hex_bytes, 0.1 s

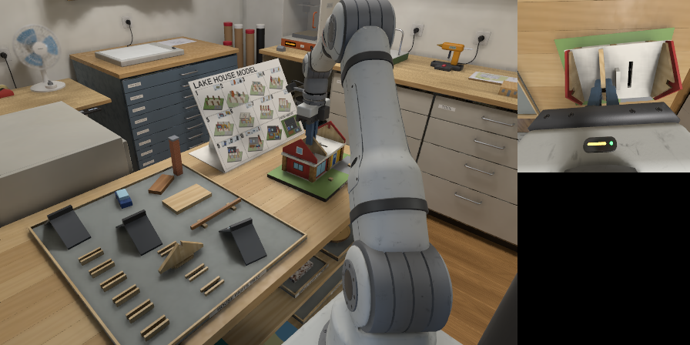R 162 470 965, 1 100 0, 63 0 77, 7. Base. Camera 585, 0 52 85, 100 -1 0

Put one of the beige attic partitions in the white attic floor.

8097F97E0800800800FF1800800800
